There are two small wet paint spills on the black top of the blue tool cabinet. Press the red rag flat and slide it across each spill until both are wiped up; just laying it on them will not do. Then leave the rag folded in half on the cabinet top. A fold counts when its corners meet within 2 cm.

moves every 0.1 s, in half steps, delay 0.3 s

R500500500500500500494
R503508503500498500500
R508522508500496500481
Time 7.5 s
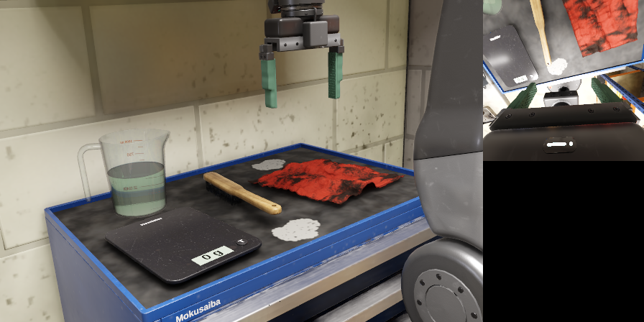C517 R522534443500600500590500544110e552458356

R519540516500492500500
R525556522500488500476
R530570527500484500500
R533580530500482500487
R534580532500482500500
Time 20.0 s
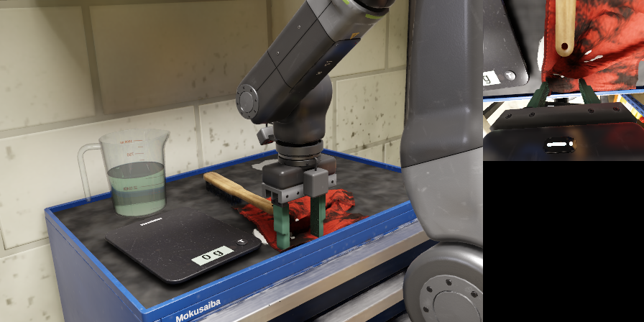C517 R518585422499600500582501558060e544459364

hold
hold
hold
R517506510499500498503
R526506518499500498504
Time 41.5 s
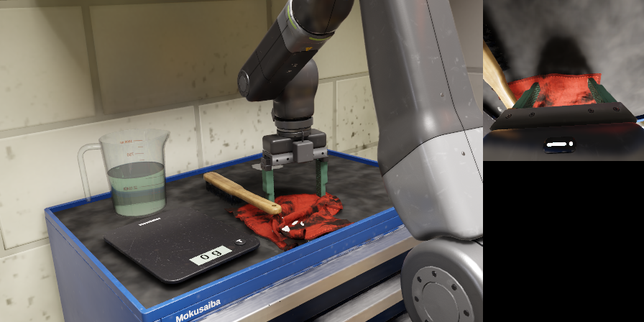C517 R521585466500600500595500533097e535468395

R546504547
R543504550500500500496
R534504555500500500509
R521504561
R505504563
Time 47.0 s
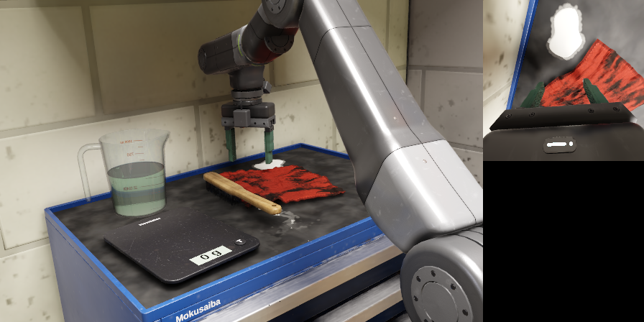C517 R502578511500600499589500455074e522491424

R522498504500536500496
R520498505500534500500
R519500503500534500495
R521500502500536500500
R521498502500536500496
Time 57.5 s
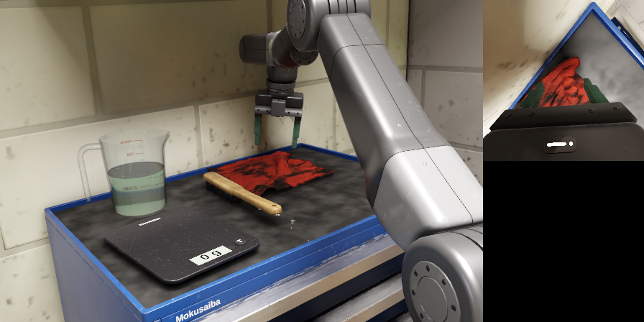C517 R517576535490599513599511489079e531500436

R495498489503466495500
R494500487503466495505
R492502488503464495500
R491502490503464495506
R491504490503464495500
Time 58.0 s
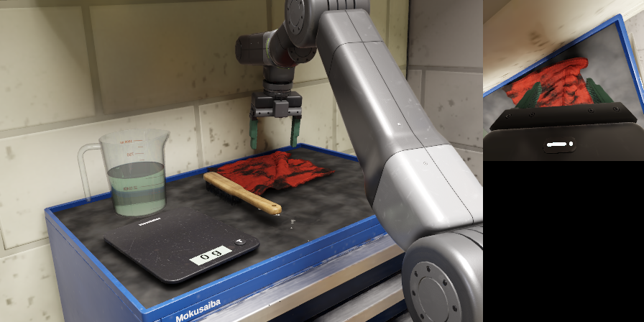C517 R516576532491599512597506524095e530499435

R492510492503466495500
R488524495501476496500
R485536500499486498500
R490536501499492498500
R498528499
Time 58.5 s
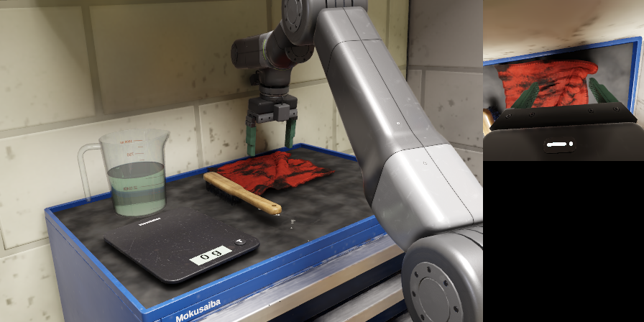C517 R513578530492599512584501554101e529498433

R501512498
hold
hold
hold
R504504499501502502505
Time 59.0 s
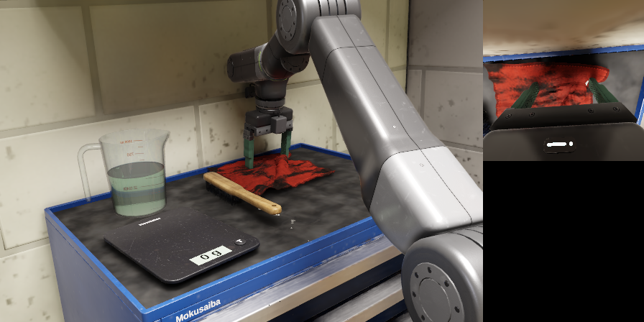C517 R512585531493599511581499558101e527501435

R517504510
R528504519499500502506
R518504514
R501504502
R498504499
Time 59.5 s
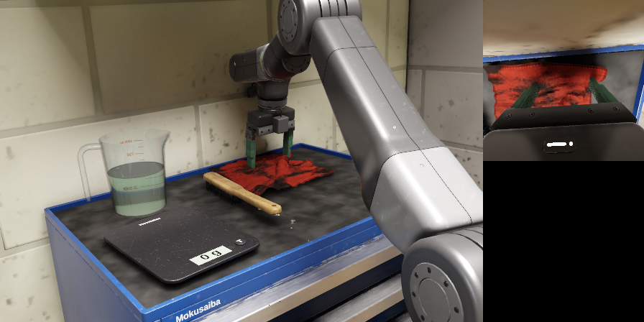C517 R514585532492599512581499558101e528501436

R503504503
R521504515
R534504524
R510504506
R479504483
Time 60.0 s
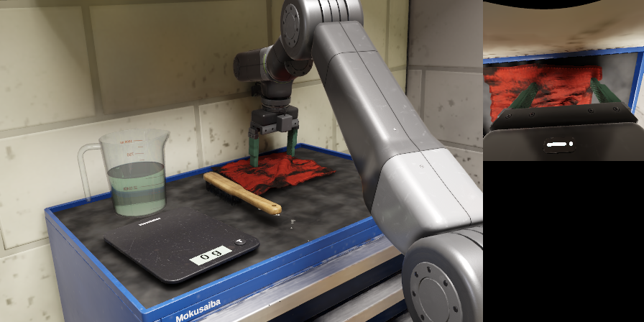C517 R516585535492599512581499558106e529504438

R489504489
R517504508
R537504523
R537504523
R525504514
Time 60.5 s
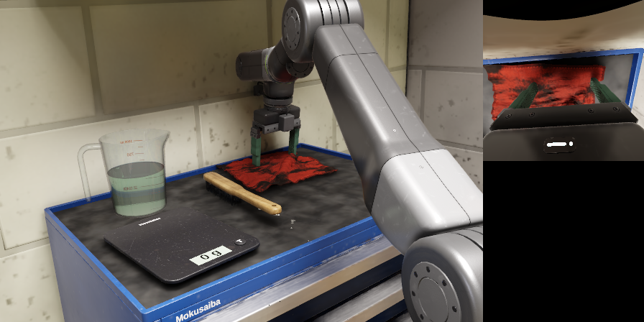C517 R517585536492599512581499558107e530505439

hold
hold
hold
hold
hold
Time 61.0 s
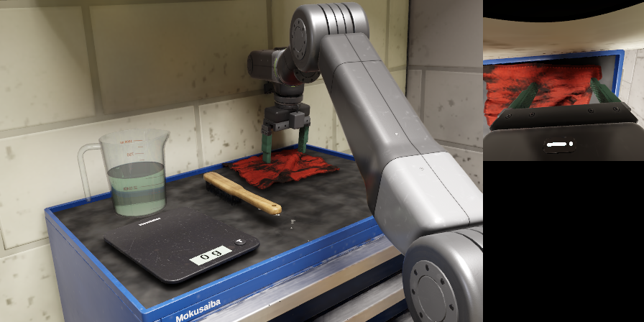C517 R523585540492599512581499558106e533509442

R489504489
R476504480
R464504468
R457504464
R454504463
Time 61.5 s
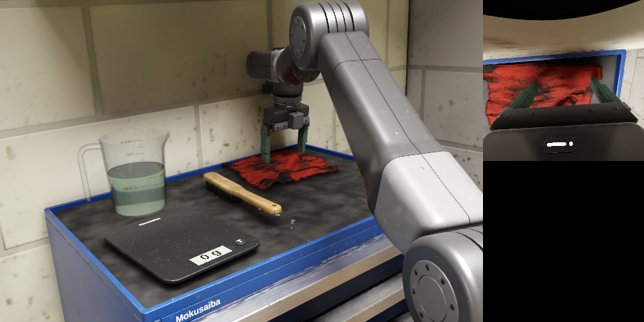C517 R522585539492599512581499558107e532508442

R455504465
R460504467
R468500474
R483482478
R496462476
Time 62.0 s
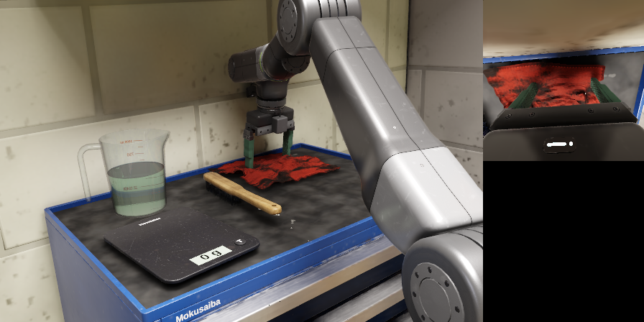C517 R511585531492599512581499558107e528502436

R510450454496502499500
R520452428493500496500
R524472406492500494500
R527492395490500492497
R527504395487500491500
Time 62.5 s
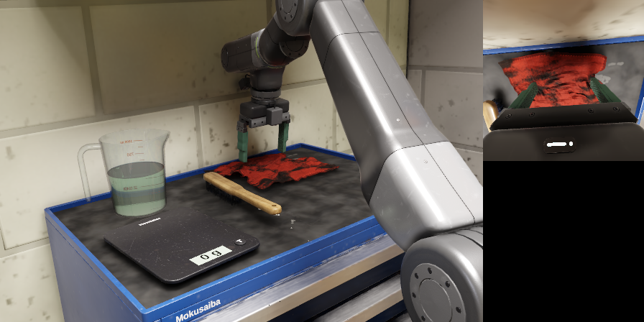C517 R509577522493599510582500558107e527494429

R524514406490500492500
R516532438493500496500
R508544469
R501542489
R500530494
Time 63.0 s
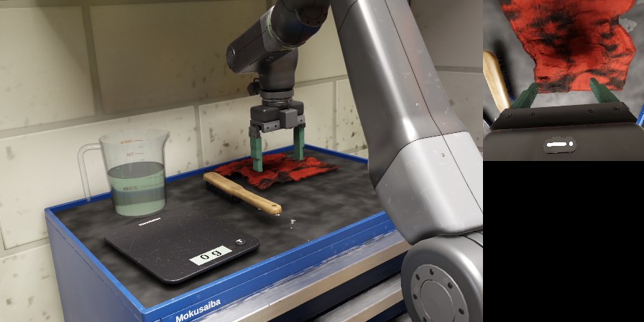C517 R516578496499600501581500558104e531479414

R501514496
R501504498
hold
hold
hold
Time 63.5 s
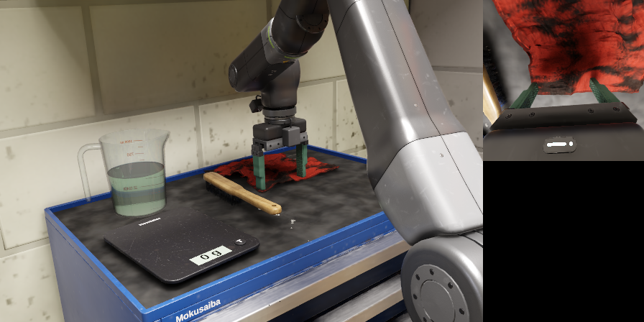C517 R517585494500600500581500558104e530480414

R501504496
R499504480
R495504460
R494504441
R498504434
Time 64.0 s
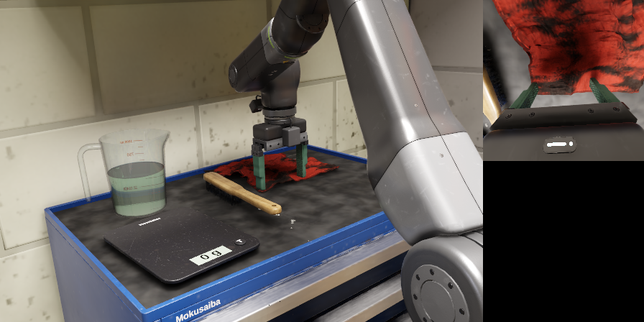C517 R517585493500600500581500558104e530480414

R511504433
R521504434
R533504439
R540504443
R545504444
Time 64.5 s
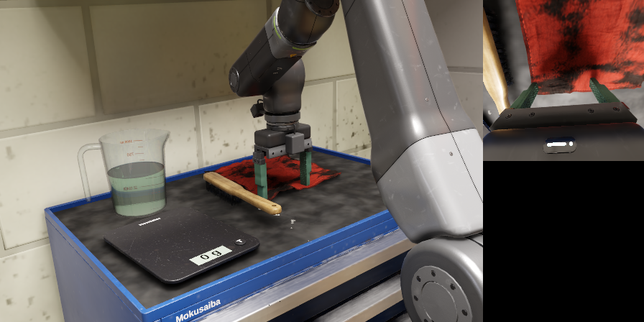C517 R518585478500600500581500558104e532474405

R544504442
R545504444
R543504447
R537504453
R529504461
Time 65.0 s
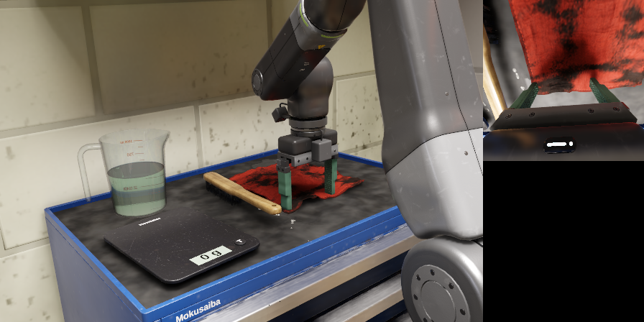C517 R528585464500600501581500558104e538467394

R518504476
hold
hold
hold
hold
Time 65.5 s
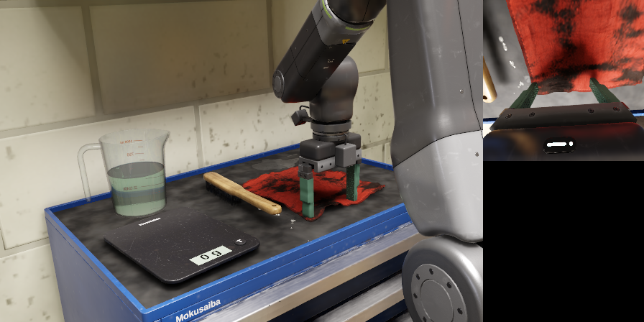C517 R536585455500600501581500558104e542464387

hold
hold
hold
R499502496500500500496
R493488489500494500500
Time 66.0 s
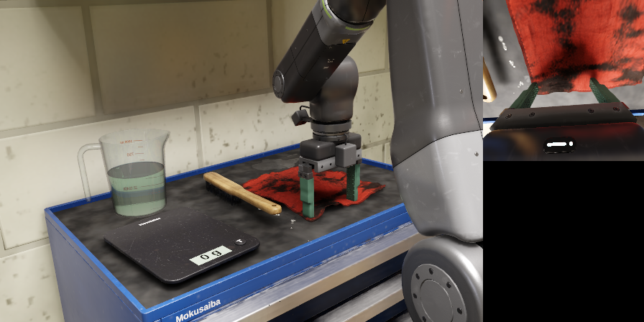C517 R536585455500600500581500558104e542464387

R487472483500486500490
R485470483500476500490
R485480483500468500479
R484490486500464500500
R486494485500462500475
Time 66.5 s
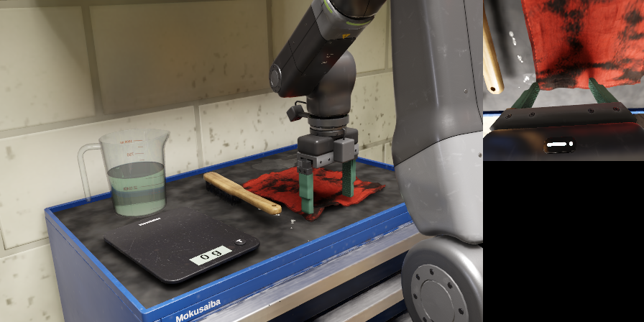C517 R534582453500600500577500564094e543463383

R488498487500462500500
R490498488500462500475
R490498488500462500500
R489500489500462500489
R488500487500464500500
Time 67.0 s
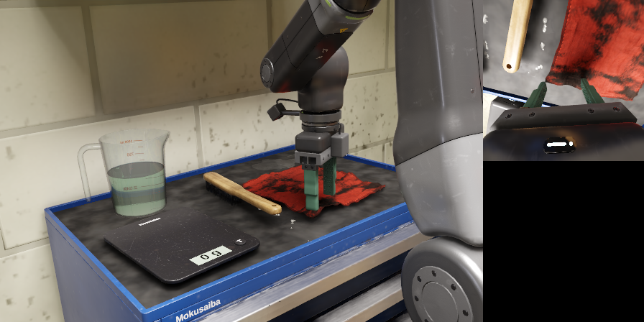C517 R530580449500600500550500587059e543462379

R488502487500464500493
R488510487500468500500
R488520487500474500500
R491526490500486500500
R496524495
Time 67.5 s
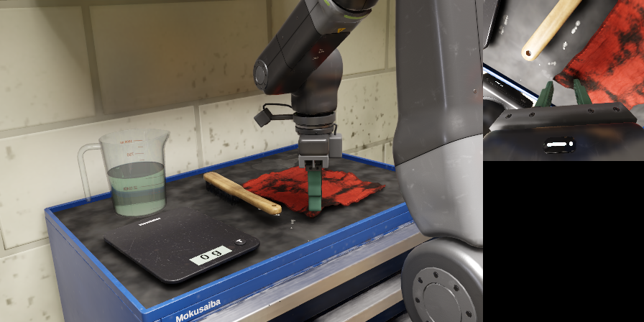C517 R527580446500600500517500599040e542461377

R499514498
hold
hold
hold
hold
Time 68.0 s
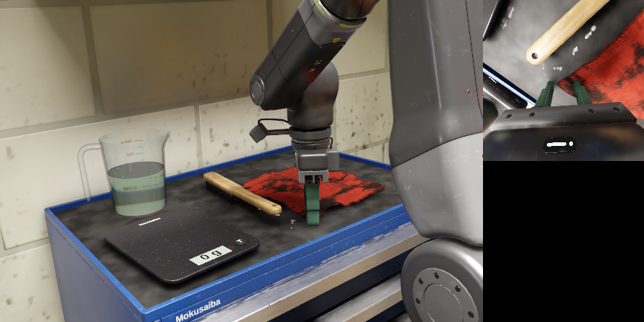C517 R525585444500600500508500600040e540462379

hold
R500502500500500500487
R501502502500500500475
hold
R501502502498500501466
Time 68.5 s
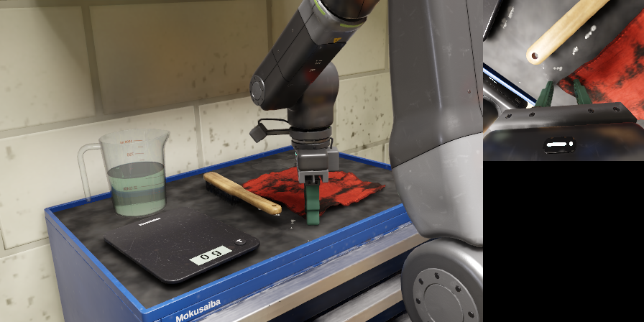C517 R525585444500600500508500600040e540462379

R501502502
R501502502500500500492
R501502502500500500495
hold
R501502504
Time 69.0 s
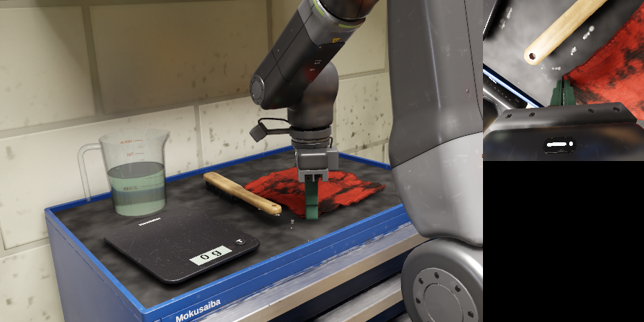C517 R525585445500600500508500600002e540462380

hold
R501502504
R501498502
R502486499
R503468495
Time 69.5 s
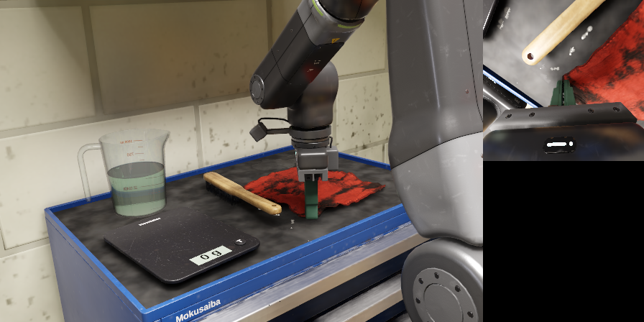C517 R525585446500600500508500600002e540462381

R502454491
R501448489
R497450482
R493456473
R485472461
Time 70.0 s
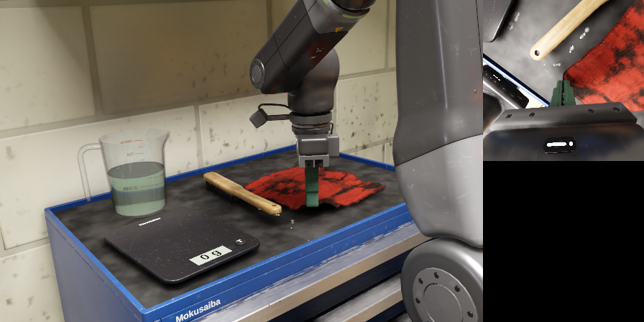C517 R526578445500600500508500600002e542461376

R481488453
R481494455
R486496463
R492498479
hold
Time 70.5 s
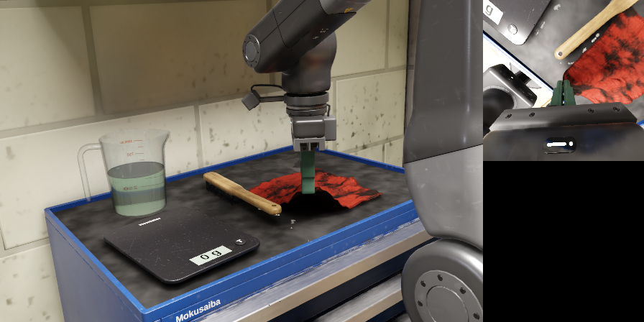C517 R522570436500600500508500600002e547459365

R500500500
hold
hold
hold
R500500500
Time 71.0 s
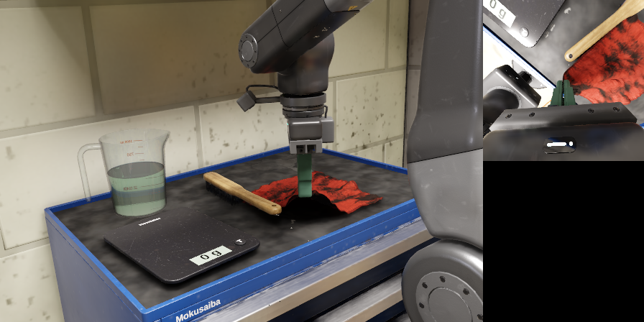C517 R521570432500600500508500600002e548458361

hold
R500500500
hold
hold
hold
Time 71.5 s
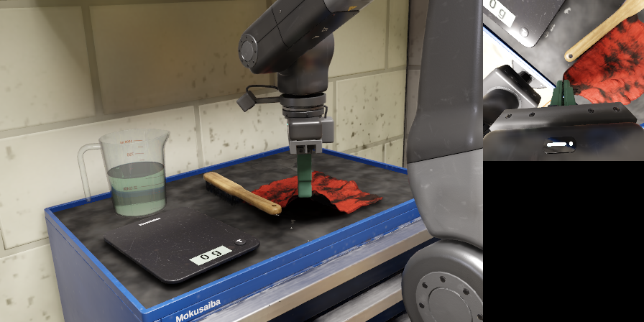C517 R521570432500600500508500600002e548458361

R501502498
R506512484
R508520469
R507526457500502500500
R499526452500504500500
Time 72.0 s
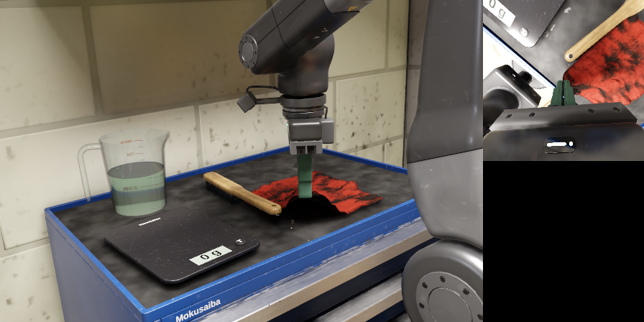C517 R521570432500600500508500600002e548458361

R481518455500510500500
R464508460500516500500
R455502465500518500500
R454498467498518501500
R453490472499520502500
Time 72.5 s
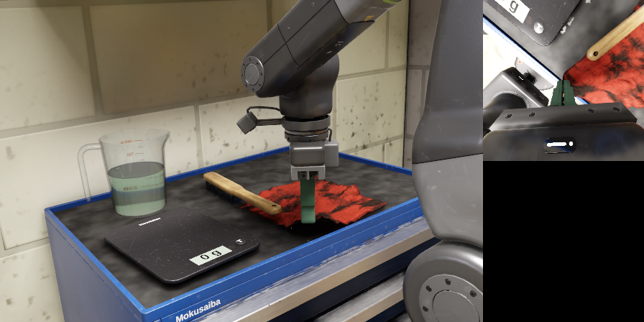C517 R519576420500600500514500599002e550458357

R452482476501522502500
R455476481500520500500
R463476487498518501500
R479486493
R493496498
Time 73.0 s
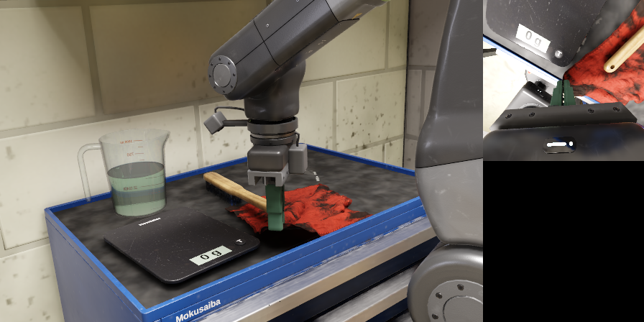C517 R506574412500600501532499595002e551458355

R500500500500502500500
hold
hold
hold
hold
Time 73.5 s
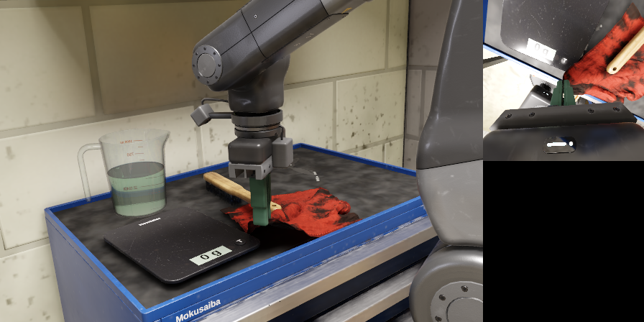C517 R502571411500600500538500592002e551458355

R505486488
R508472477
R500470471500506500500
R485476469500510500500
R470488473500512500500
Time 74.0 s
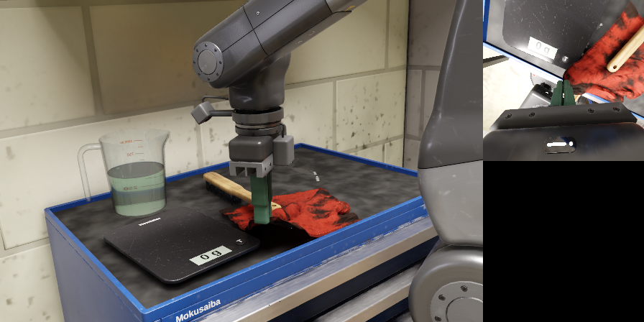C517 R503569410500600500538500592002e553458354

R466496480498514501500
R478500489498510501500
hold
hold
hold
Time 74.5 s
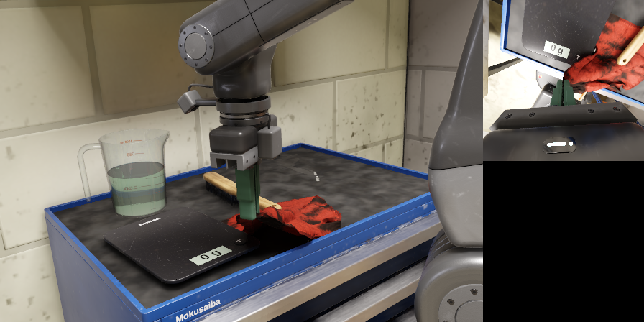C517 R497565403500600500547500588002e557458351

hold
hold
R500514500
R501530498
R501540498
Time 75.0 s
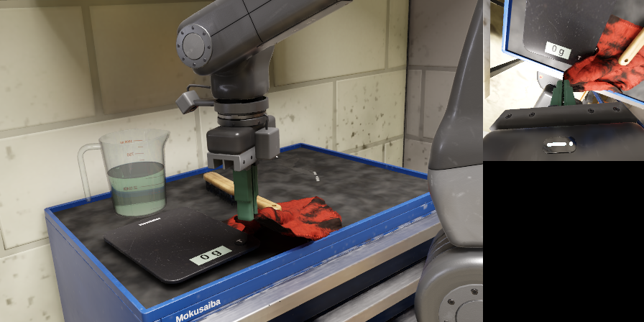C517 R497565402500600500547500588002e557458351

R501544498
R502542499
R502534499501500502528
R501520498
R499506498
